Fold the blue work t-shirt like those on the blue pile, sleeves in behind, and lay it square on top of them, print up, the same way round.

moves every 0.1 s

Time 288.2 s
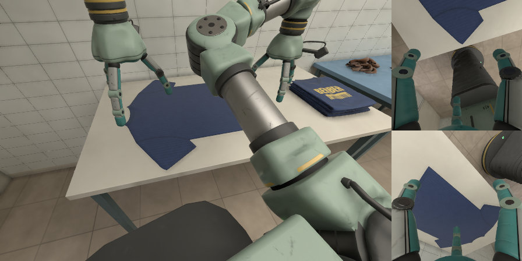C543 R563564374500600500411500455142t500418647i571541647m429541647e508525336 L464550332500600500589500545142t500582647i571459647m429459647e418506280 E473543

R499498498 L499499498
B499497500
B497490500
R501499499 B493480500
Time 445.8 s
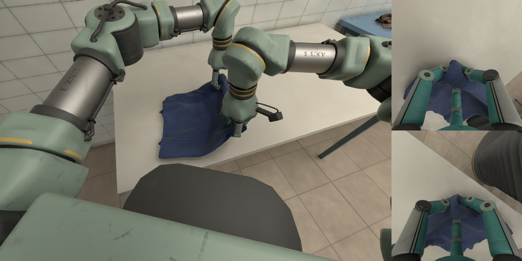C555 R531598323514599502408514463008t500488643i510505642m490506643e592542308 L524599377513599501598487486008t500515644i509496642m491493642e459540337 E511554

R488455496500499491500 L484455500502500491500
R489454497501499492500 L485453501502499491500
R490456497501499493500m521487485 L486456501501498493500t500481490
R493469498 L491469500501499495500
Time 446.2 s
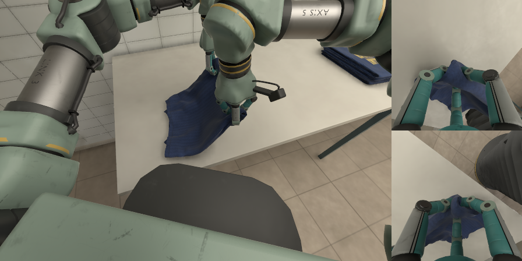C555 R527583323523597503410523462008t500488643i510506642m490506643e584527309 L520583377523597503597478487008t500515645i509496642m491493642e448532337 E511554

L496484499i479510486m519512487
Ri480489486 Lt500481489
hold
hold
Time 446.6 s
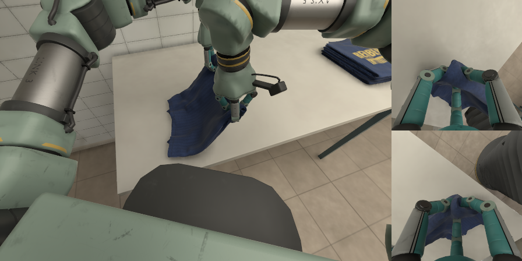C555 R527581323524597503411523462008t500488643i510506642m490506644e582523308 L519581377525597503596476487008t500515645i509496643m491493642e446531336 E511554

hold
hold
R501499498
R502499498 L501499499
hold
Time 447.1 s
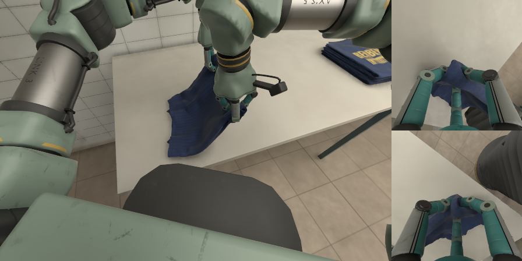C555 R527581323524597503411523462008t500488643i510506642m490506644e582524309 L519581377525597503596476487008t500515645i509496643m491493642e446531336 E511554

hold
R500499498500500499500 L500498499
hold
hold
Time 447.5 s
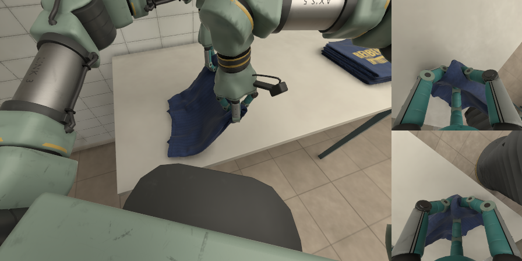C555 R527581323524597503411524462008t500488643i510506642m490506644e582523309 L519581377524597503596476487008t500515645i509496643m491493642e446531336 E511554

hold
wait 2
R498483499500499498500 L496483499500499498500
R495467499501498496500 L492468500501498496500
R494455500501497495500 L488455501501497495500
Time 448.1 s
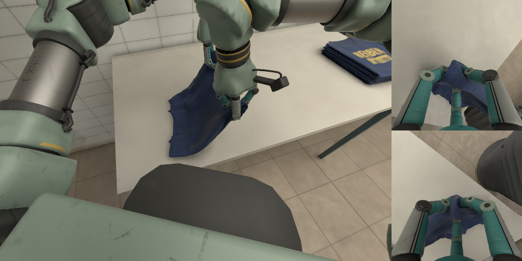C555 R527577323526596504412526461008t500488643i510506642m490506644e580519307 L518576378526596504596474488008t500515645i509496643m491493642e445529335 E511554

R494454499501496495500 L487454500501496495500
R497454501501496495500 L488454501501496495500
R499455502501496495500 L490455502501495494500
R502456504501495494500 L492456502501495495500
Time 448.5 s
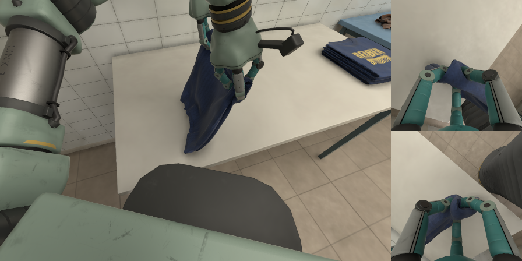C555 R526560324532594506415532457008t500488643i510506642m490506644e574505302 L514561379532594506594468492008t500515645i509496643m491493642e441521333 E511554

R504457505501494494500 L492456502501494495500
R505457505502493495500 L492456502501493495500
R506458506502492495500 L491458502502492495500
R508460507502491495500 L491460502502491495500
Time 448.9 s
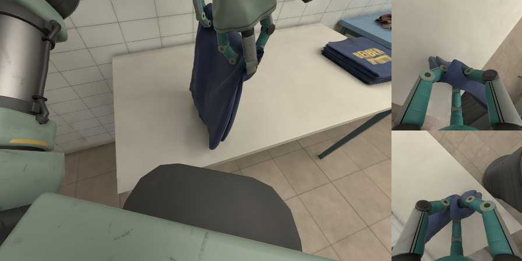C555 R527545326538592511422538451007t500488643i510506642m490506644e570492294 L512545380538592510593462499008t500515645i509496643m491493642e439514330 E511554

R509462508502490494500 L490462502502490494500
R511465510503489494500 L490465503502488493500
R513467513503487493500 L490467504503487493500m519513487
R517472516504485492500m522488484 L491472504504485493500i479510485
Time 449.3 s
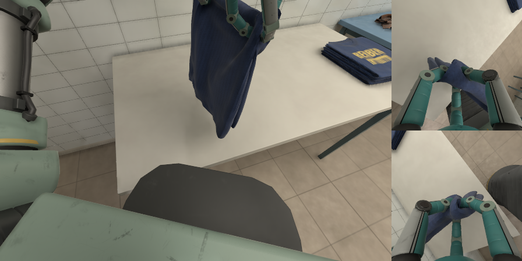C555 R530534330542589517430543443007t500488643i509506642m490505644e568484286 L509534382542589517589456509008t500515645i509497643m491493642e435510328 E511554

R520476519504484492500 L492476504504484493500
R522482521505483492500 L492482504505483492500t500480489
R522486524506482492500i481488487 L493487504506482492500i478510485
R523491526507481492500 L493491504507481492500
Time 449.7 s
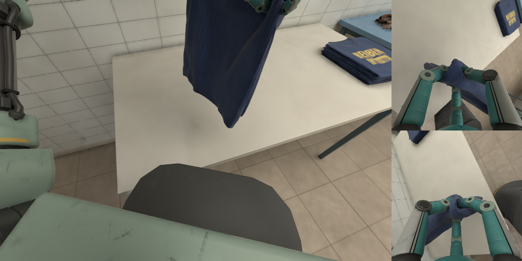C555 R538526339545583532450554432007t500488643i509506642m489505644e570481281 L505526384546583533580446526008t500515645i510497643m492494642e429509326 E511554

R523493528508480492500e524509503 L494493503507480492500
R524495529508480492500 L495494503507480493500m519513486
R523496531508480493500 L496495502507480493500
R522497532508480494500t500517491 L498496502508480494500
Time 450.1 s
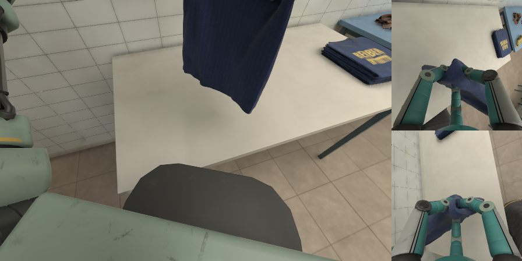C555 R546523350543575550473564428007t500487643i508506642m489505644e579483281 L503524386543575550567436539008t500515645i510497643m493493642e423510325 E511554

R521498533508480494500 L498497502508480494500t500479488
R520498534509480495500 L500498502508481495500
R519499534509481496500i481488487 L500498502508481495500i477510484
R517499532508482497500 L501498501508482496500
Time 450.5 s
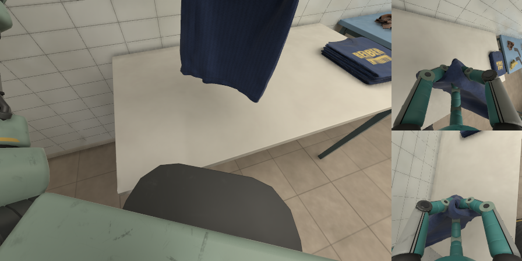C555 R551523362535568565492571430007t500488644i508506642m489505644e590489283 L502523388535568565554429545008t500515645i511497643m493493642e422509324 E511554

R515500530508484497500t500518490m524488483 L502498501507484497500m518513487
R512500526507486498500 L502498500506486498500
R509500523506488499500 L502499501505488499500
R508499519505490500500 L502499500505490499500
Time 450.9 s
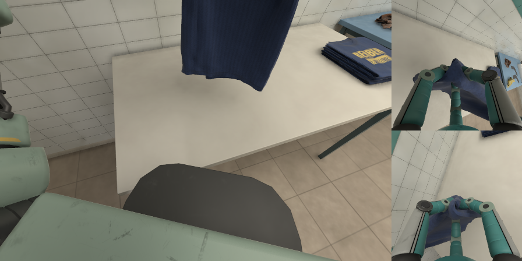C555 R556523374523560576509577437007t500488644i507506642m488504644e597496285 L502523389522560577541423549007t500515645i511497643m494493642e425506324 E511554

R506499516504491500500 L502499500504492499500
R504499510503494500500 L501498499503494500500
L500498499501497500500
hold
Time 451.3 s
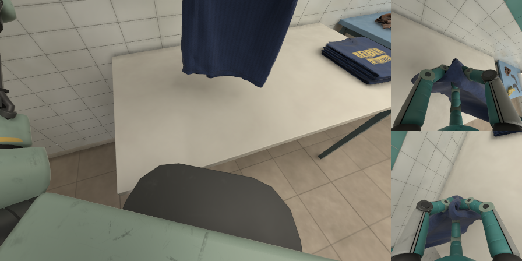C555 R558523379516558580514579440007t500488644i507506642m488504644e600500285 L503523390516557580537421549007t500515645i511497643m494493642e427505323 E511554

hold
hold
L499499499
hold
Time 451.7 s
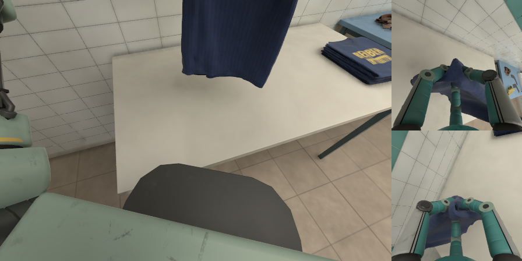C555 R558523379516558580514579440007t500488644i507506642m488504644e601500286 L503523390517557580536421549007t500515645i511497643m494493642e427505323 E511554

hold
E499497
E489480
E474452
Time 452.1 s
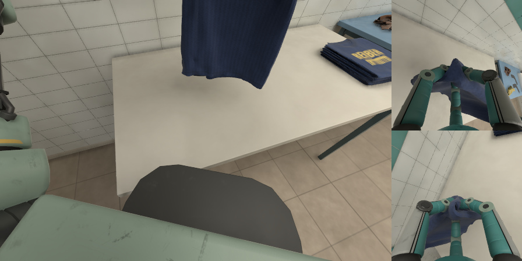C554 R557523379516558580515579440007t500488644i507506642m488504644e600501286 L502523390516557580536421549007t500515645i511497643m494493642e427505323 E511553

E460427
E456419
E465435
hold
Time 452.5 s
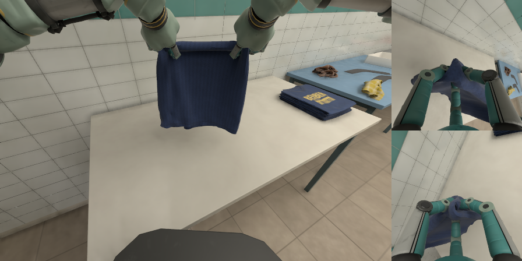C539 R535528383504558582523579443007t500488644i507506642m488504644e592505297 L479528386504557582529421554007t500515645i511497643m494493642e414510309 E503539

hold
hold
hold
hold
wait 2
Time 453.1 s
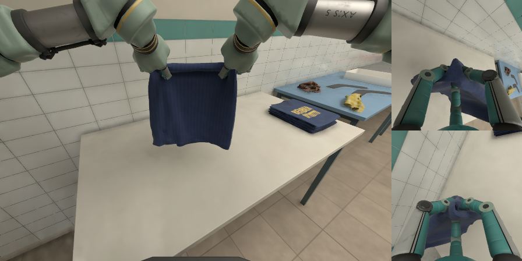C533 R527530384500558582526579444007t500488644i507506642m488504644e588507301 L471530384500557582526421555007t500515645i511497643m494493642e411512303 E500533

B500499500
B501496501
B502491502
B503487504
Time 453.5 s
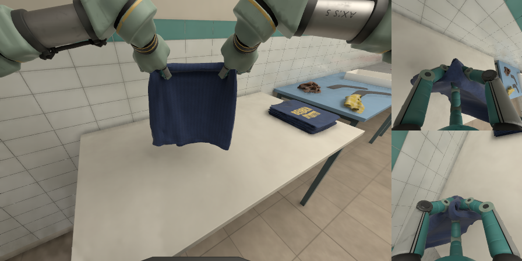C533 R527530384500558582526579445007t500488644i507506642m488504644e589507301 L471530384500557582526421555007t500515645i511497643m494493642e411512304 E500533

B503482505
B504478506
Li476510484 B505473507
B506469508
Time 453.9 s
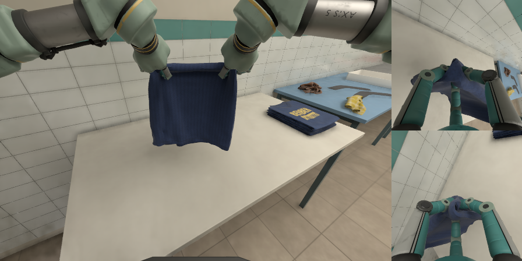C533 R527530384500558582526579444007t500488644i506506642m488504644e589507301 L472530384500557582526421555007t500515645i511497643m494493642e411512304 E500533

B507465509
B507461511
B508457512
B509453513
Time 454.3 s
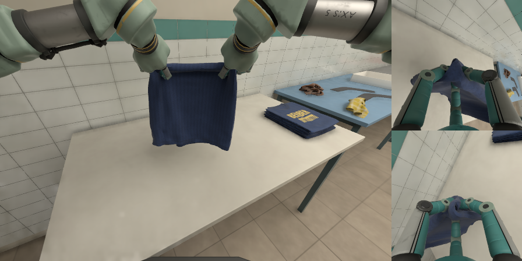C533 R527530384500558582526579444007t500488644i506506642m488504644e587507301 L471530384500557582526421555007t500515645i511497644m494493642e409512304 E500533

B510450513
B511447514
B512443515
B512440516
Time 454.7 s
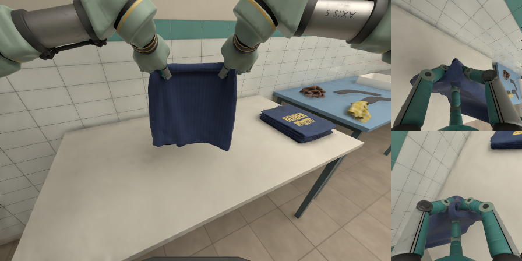C533 R527530384500558582526579444007t500488644i506506642m488504644e586507300 L471530384500557582526421555007t500515645i511497644m494493642e409512304 E500533

B512437517
B513435517
B514432518
B514430519
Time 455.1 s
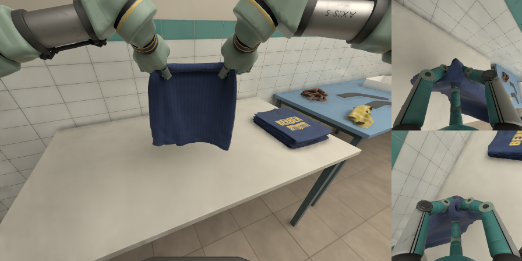C533 R527530384500558582526579445007t500488644i506506642m488504644e585507300 L471530384500557582526421555007t500515645i511497644m494493642e408512304 E500533

B515427520
B515426520
B515425520
B515424520
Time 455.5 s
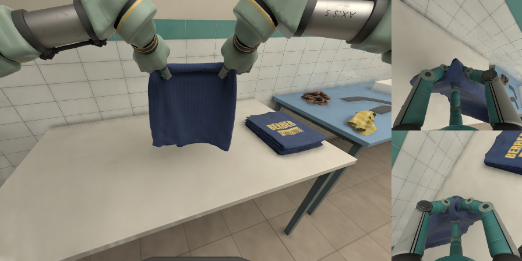C533 R527530384500558582526579444007t500488644i506506641m488504644e585507300 L471530384500557582526421555007t500515645i511497644m494493642e407512303 E500533

B516422521
B516421521
B516421521
B516421521
